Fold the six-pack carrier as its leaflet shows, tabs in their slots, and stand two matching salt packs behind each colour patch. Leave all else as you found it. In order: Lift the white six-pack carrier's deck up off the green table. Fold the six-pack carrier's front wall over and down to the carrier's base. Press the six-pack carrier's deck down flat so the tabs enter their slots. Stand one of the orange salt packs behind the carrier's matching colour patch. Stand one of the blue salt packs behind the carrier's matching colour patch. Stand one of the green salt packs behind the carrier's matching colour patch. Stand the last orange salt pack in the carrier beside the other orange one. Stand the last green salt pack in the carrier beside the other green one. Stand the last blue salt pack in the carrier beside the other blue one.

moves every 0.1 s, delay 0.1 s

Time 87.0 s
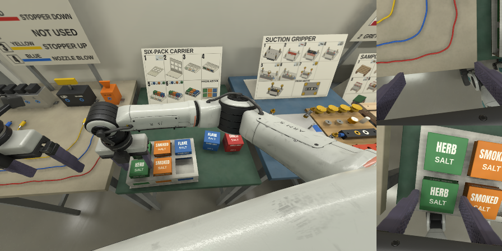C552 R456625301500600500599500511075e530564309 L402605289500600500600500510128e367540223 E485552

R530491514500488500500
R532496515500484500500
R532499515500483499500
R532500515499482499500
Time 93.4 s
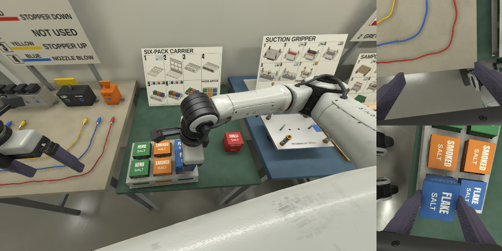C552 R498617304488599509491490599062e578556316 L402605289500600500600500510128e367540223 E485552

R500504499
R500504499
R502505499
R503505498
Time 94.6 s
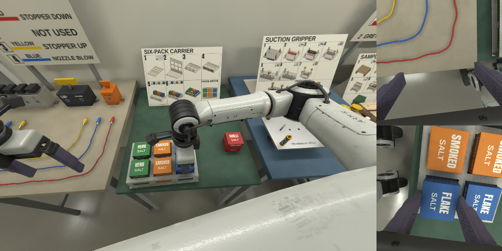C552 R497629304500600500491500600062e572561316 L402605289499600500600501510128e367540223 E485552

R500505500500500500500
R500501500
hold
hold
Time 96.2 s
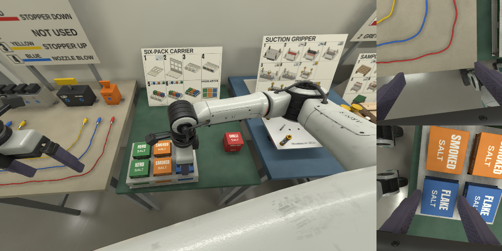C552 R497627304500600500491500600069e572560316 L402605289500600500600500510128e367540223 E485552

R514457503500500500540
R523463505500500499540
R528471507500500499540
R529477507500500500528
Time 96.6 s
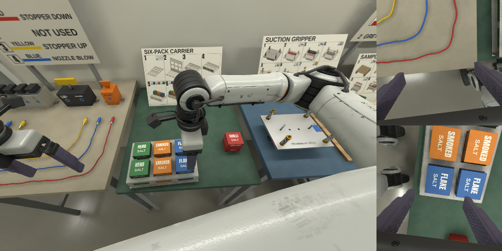C552 R503609306500600501491499600101e577551318 L402605289500600500600500510128e367540223 E485552

R525484506
R517489504
R508494502
R503499501
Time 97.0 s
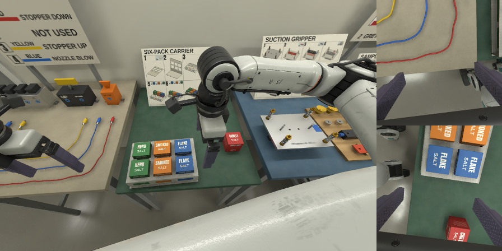C552 R514601308499600501491499600128e588547315 L402605289500600500600500510128e367540223 E485552

hold
hold
hold
hold
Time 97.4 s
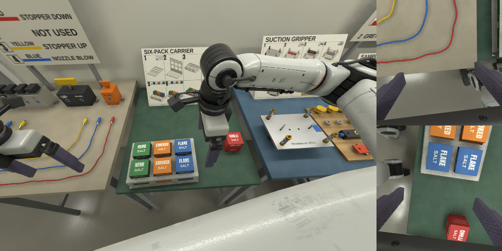C552 R514601309500600501491499600128e588547315 L402605289500600500600501510128e367540223 E485552

hold
hold
hold
hold
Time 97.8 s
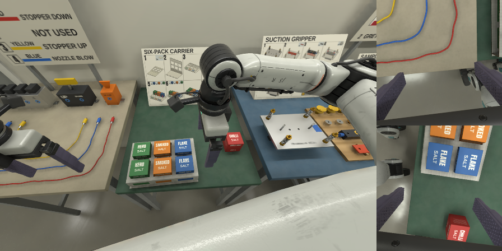C552 R514601309500600501491499600128e588547315 L402605289500600500600501510128e367540223 E485552

hold
hold
hold
hold
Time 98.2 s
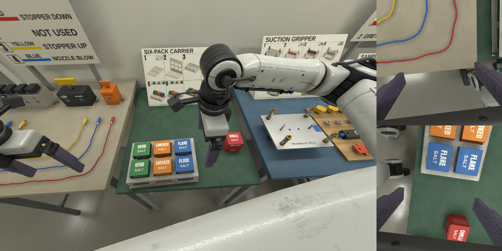C552 R514601309500600501491499600128e588547315 L402605289500600500600501510128e367540223 E485552

done
